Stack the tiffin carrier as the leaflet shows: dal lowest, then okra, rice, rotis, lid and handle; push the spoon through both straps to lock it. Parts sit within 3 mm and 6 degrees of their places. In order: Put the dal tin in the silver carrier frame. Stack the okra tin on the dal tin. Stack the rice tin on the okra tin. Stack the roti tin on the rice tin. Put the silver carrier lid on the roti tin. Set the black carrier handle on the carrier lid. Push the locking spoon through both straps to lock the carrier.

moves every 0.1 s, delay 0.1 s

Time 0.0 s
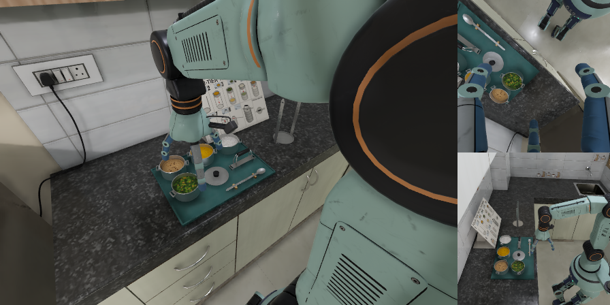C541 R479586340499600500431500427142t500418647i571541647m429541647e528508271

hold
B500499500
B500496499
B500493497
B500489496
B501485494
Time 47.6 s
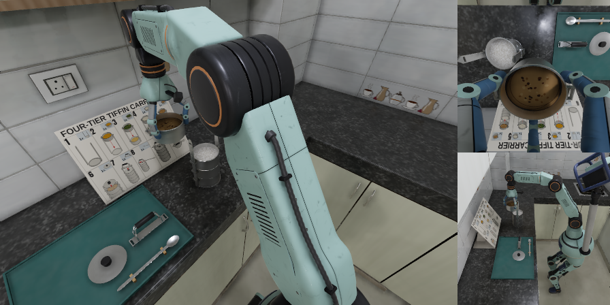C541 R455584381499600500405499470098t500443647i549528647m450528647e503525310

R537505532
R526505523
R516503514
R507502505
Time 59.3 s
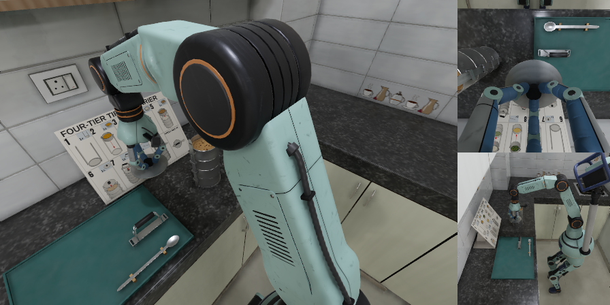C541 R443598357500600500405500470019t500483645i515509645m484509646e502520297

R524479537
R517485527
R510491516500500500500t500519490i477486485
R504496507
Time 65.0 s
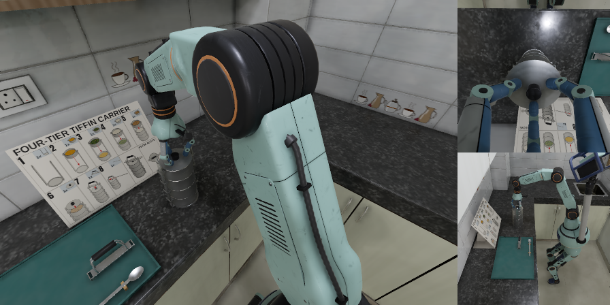C541 R456607369500600500405500470046t500468647i527516647m473515646e505521302

R500490500m499501501
R500478500m499501500
R499468500
R496467496500501500500
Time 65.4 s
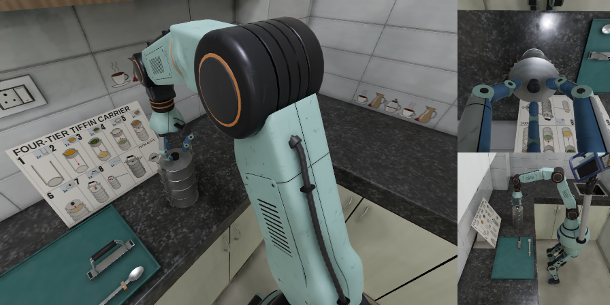C541 R456600369500600500405500470047t500468647i527516647m473516647e506520301

R491473489500502500500
R481481478500508500500
R472489467500515500500
R466496459500520500500
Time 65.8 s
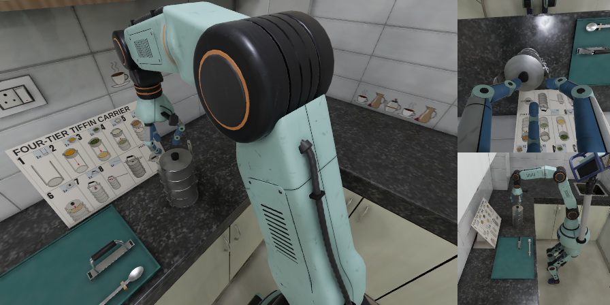C542 R450590362499600500402499478047t500468647i527516647m472516647e507518298

R464502456499521500500
R463511455499522500500
R465519457500523500500
R466526458500524501500
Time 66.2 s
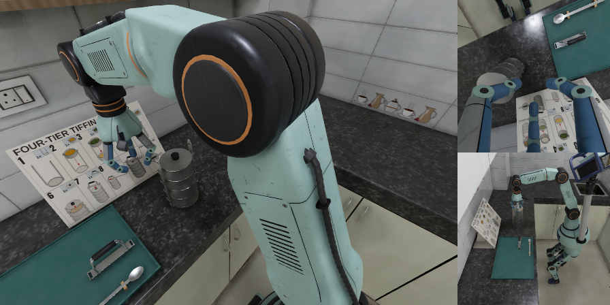C541 R435592344500600500401500510047t500468647i527516647m472516647e504517293

R468530460499523501500
R469533462499523501500
R469536463500522501500
R471539465500522501500
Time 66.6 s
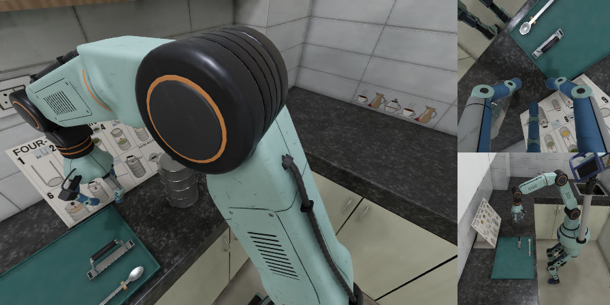C541 R421605327500600500410500544047t500468647i527516647m472516647e497520290

R473542466499523500500
R479543473499517501500
R486542482500508501500
R493533491500503501500
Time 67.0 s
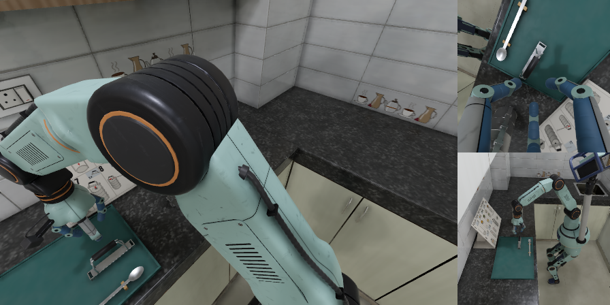C541 R410625313500600500426500567047t500468647i527516647m472516647e484526289

R497522497
R500510500
R501504500
hold
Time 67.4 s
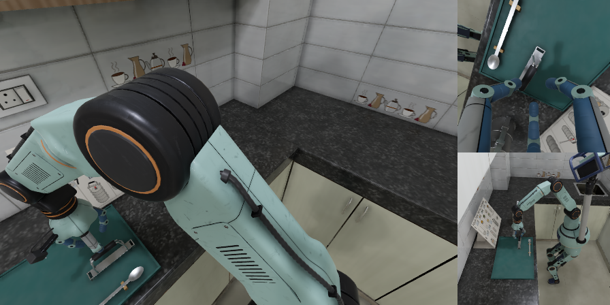C541 R409631312499600500426500568047t500468647i527516647m472516647e482528289

hold
R500504500
R500509500500501500500
R500515500
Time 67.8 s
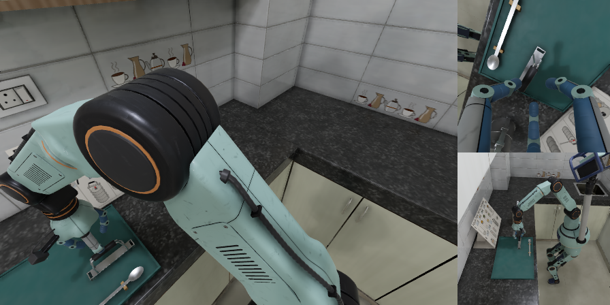C541 R409633312499600500427500568047t500468647i527516647m472516647e481529290

R500519500
R500517500
R500512500
R500505500
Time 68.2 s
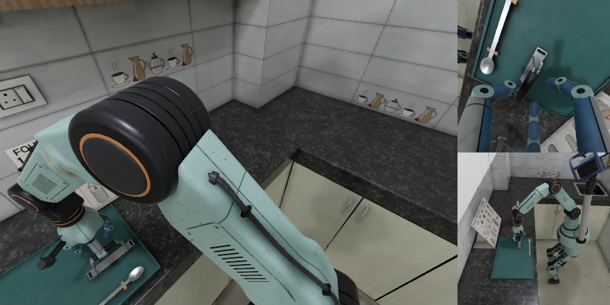C541 R409640312500600500427500568047t500468647i527516647m472516647e479531291

hold
hold
R500500500t500506500i495497500m504497500
hold
Rt500506500i495497500m504497500
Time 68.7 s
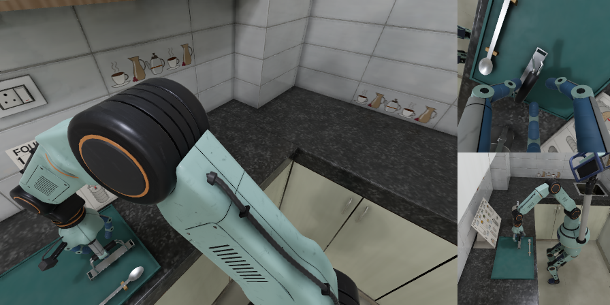C541 R409640312499600500427500568043t500471647i525514647m474515647e478531291

Rt500506500i495497500m504498500
Rt500506500i495497500m504498500
Rt500506500i495497500m504498500
Rt500506500i495497500m504498500
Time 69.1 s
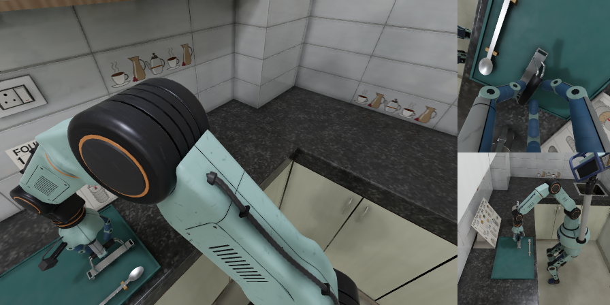C541 R409640312499600500427500568031t500478647i520511647m478513647e478531291

Rt500501500i499499500m504498500
Rt500500499m504497500
Rm505497500
Rm505497500
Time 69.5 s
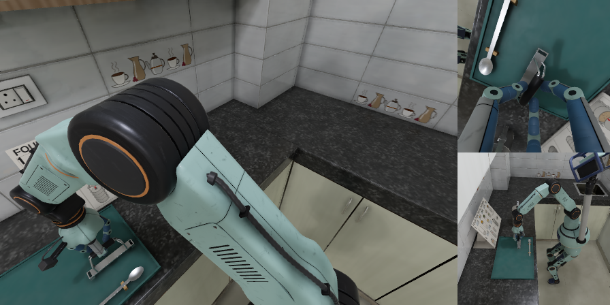C541 R409640312499600500427500568025t500479647i518511647m482511647e478531291

Rm505497499
Rm505496499
Rm505496499
Rm505496500
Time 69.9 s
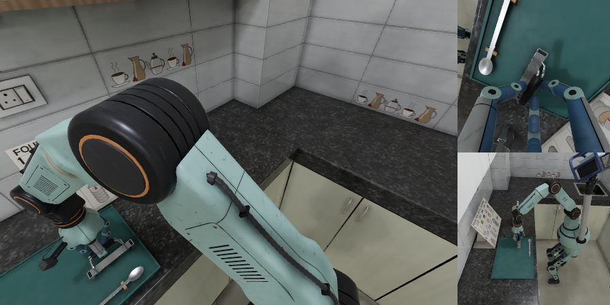C541 R409640312499600500427500568023t500478647i518510647m487509647e478531291

Rm505496499
Rm505495499
Rm506495499
Rm506495499
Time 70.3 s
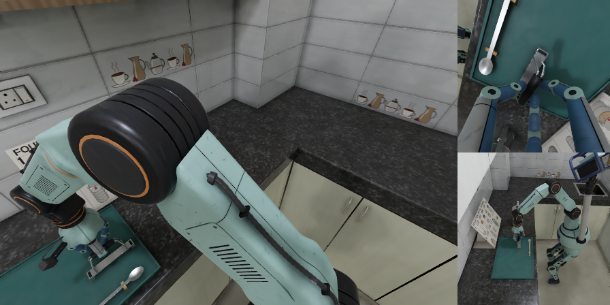C541 R409640312499600500427500568021t500478647i518510647m490508648e478531291

Rt500502499i498499499m505496498
Rt500506498i493496497m506494495
Rt500511496i488494495m511491492
Rt500514494i486492493m513490490
